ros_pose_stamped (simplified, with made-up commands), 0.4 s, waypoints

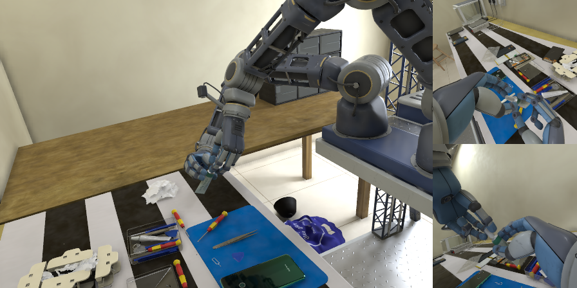R 705 -104 826, -1 99 -15, 89 7 44, 16, tips 12 25 104, 20 54 105, 5 54 105, -8 36 47. L 690 -90 857, 48 -29 -83, -17 -96 24, 20, tips 12 -23 104, 20 -55 105, 5 -56 105, -8 -34 56. Camera 916 557 1225, -31 -85 -42, -91 39 -11
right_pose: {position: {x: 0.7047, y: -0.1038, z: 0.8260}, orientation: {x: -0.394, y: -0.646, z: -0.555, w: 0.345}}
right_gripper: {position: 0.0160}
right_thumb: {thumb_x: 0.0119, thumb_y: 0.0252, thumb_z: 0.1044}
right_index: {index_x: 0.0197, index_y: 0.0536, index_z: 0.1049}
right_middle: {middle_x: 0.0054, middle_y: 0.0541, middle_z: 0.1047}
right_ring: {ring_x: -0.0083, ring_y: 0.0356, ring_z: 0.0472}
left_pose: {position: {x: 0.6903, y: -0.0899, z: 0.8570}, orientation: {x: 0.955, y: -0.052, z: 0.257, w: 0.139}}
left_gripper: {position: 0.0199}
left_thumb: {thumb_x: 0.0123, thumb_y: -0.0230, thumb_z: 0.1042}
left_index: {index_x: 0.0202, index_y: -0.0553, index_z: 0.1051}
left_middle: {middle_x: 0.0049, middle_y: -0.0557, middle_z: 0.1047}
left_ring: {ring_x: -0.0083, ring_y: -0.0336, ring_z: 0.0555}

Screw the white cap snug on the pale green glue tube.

right_pose: {position: {x: 0.7065, y: -0.1053, z: 0.8291}, orientation: {x: -0.372, y: -0.685, z: -0.554, w: 0.293}}
right_gripper: {position: 0.0012}
right_thumb: {thumb_x: 0.0127, thumb_y: 0.0332, thumb_z: 0.1024}
right_index: {index_x: 0.0197, index_y: 0.0497, index_z: 0.1039}
right_middle: {middle_x: 0.0052, middle_y: 0.0510, middle_z: 0.1037}
right_ring: {ring_x: -0.0082, ring_y: 0.0349, ring_z: 0.0480}
left_pose: {position: {x: 0.6883, y: -0.0890, z: 0.8569}, orientation: {x: 0.906, y: 0.283, z: 0.206, w: 0.240}}
left_thumb: {thumb_x: 0.0131, thumb_y: -0.0223, thumb_z: 0.1039}
left_index: {index_x: 0.0202, index_y: -0.0554, index_z: 0.1051}
left_ring: {ring_x: -0.0083, ring_y: -0.0336, ring_z: 0.0550}
